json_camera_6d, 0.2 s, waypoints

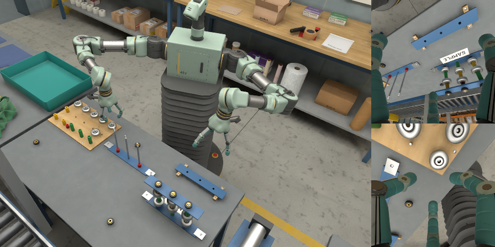R -388 -45 1472, -2 68 73, 60 -58 56, 60, tips 0 -38 146, 33 19 147, -33 19 147. L 112 80 1212, -24 74 62, 79 52 -32, 142, tips 0 82 147, 71 -41 147, -71 -41 147. Base. Camera 1136, 5 -71 -70
{"right": {"position": [-0.388, -0.045, 1.472], "rotation": [-0.802, -0.448, 0.397, 0.598, -0.578, 0.556], "gripper": 0.060, "thumb": [0.000, -0.038, 0.146], "index": [0.033, 0.019, 0.147], "middle": [-0.033, 0.019, 0.147]}, "left": {"position": [0.112, 0.080, 1.212], "rotation": [0.565, -0.414, 0.714, 0.789, 0.524, -0.321], "gripper": 0.142, "thumb": [0.000, 0.082, 0.147], "index": [0.071, -0.041, 0.147], "middle": [-0.071, -0.041, 0.147]}, "base": [0.000, 0.000, 0.000]}

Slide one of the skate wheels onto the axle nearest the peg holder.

{"right": {"position": [-0.403, -0.028, 1.515], "rotation": [-0.802, -0.447, 0.397, 0.596, -0.548, 0.587], "gripper": 0.060, "thumb": [0.000, -0.038, 0.146], "index": [0.033, 0.019, 0.147], "middle": [-0.033, 0.019, 0.147]}, "left": {"position": [0.112, 0.080, 1.212], "rotation": [0.565, -0.414, 0.714, 0.789, 0.524, -0.320], "gripper": 0.142, "thumb": [0.000, 0.082, 0.147], "index": [0.071, -0.041, 0.147], "middle": [-0.071, -0.041, 0.147]}, "base": [0.000, 0.000, 0.000]}
